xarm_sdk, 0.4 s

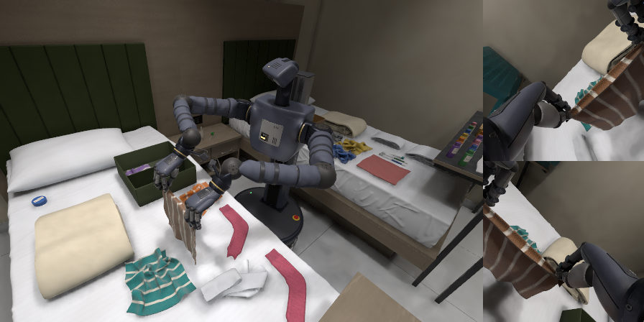R 671 -133 832, 18 -10 -98, 98 -3 19, 0, tips 15 42 124, 23 53 126, 5 54 124, -13 47 122, -28 49 110. L 714 74 831, 21 3 -98, -91 36 -19, 0, tips 17 -39 125, 22 -53 126, 5 -50 126, -13 -47 122, -28 -49 110. Base. Camera 1055 478 1437, -68 -47 -56, -60 79 7
right.set_servo_cartesian([671.4, -133.1, 832.3, 169.1, 5.6, 87.3])
right.set_gripper_position(0)
right.move_thumb(14.8, 42.4, 124.4)
right.move_index(22.5, 52.6, 126.4)
right.move_middle(5.5, 53.6, 124.3)
right.move_ring(-12.9, 47.2, 121.7)
right.move_little(-27.9, 49.3, 109.6)
left.set_servo_cartesian([713.7, 74.4, 831.3, -169.0, 6.0, -110.4])
left.set_gripper_position(0)
left.move_thumb(16.8, -39.0, 125.1)
left.move_index(22.4, -52.8, 126.4)
left.move_middle(5.0, -49.9, 126.0)
left.move_ring(-12.9, -46.8, 121.9)
left.move_little(-27.9, -48.6, 109.5)
base.move(0.0, 0.0, 0.0)

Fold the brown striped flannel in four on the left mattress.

right.set_servo_cartesian([678.5, -145.2, 822.7, 168.1, 5.8, 87.2])
right.move_thumb(21.1, 83.3, 100.0)
right.move_index(18.7, 27.1, 113.7)
right.move_middle(4.7, 44.3, 119.3)
right.move_little(-27.8, 49.7, 109.6)
left.set_servo_cartesian([721.0, 64.1, 821.8, -168.1, 6.3, -110.3])
left.move_thumb(21.4, -82.4, 100.3)
left.move_index(17.7, -24.7, 112.0)
left.move_middle(5.4, -37.1, 118.5)
left.move_ring(-12.9, -46.7, 121.9)
left.move_little(-27.9, -48.5, 109.5)
base.move(0.1, 0.0, 0.0)
